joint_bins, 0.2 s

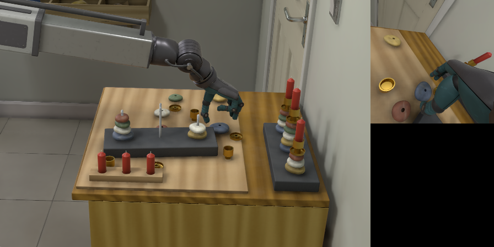R joints 1 80 252 14 -45 -24, 871 27 857, -1 0 -100, 96 27 -1, 67, tips 15 6 122, 24 89 123, 6 88 123, -8 31 78, -18 32 70. Torso joints 692. Base. Camera 572 -1483 1667, 12 87 -48, 99 -12 3

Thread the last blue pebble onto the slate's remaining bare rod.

128 128 129 127 128 130 185 128 128 128 128 128 128 128 128 128 128 128 128 128 128 128 128 128 128 128
